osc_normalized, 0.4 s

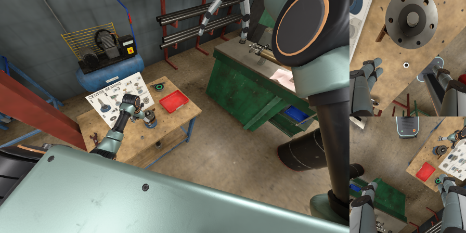R 622 -28 674, 0 0 -100, 0 100 0, 126, tips 0 -75 146, 12 74 147, -12 74 147. L 460 340 145, 0 0 -100, -9 -100 0, 108, tips 0 63 146, 12 -62 147, -12 -61 147. Base. Camera 122 19 857, 53 13 -84, 24 -97 0

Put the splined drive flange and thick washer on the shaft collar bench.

[0.002, 0.001, 0.001, 0.000, 0.000, 0.000, -1.00, 0.000, 0.000, 0.000, 0.000, 0.000, 0.000, 0.000, 0.000, 0.000, 0.275, -0.035, 0.065, 0.005, 0.009, 0.364, -0.71, 0.000, 0.000, 0.000, 0.000, 0.000, 0.000, 0.000, 0.000, 0.000, 0.000, 0.000, 0.000]
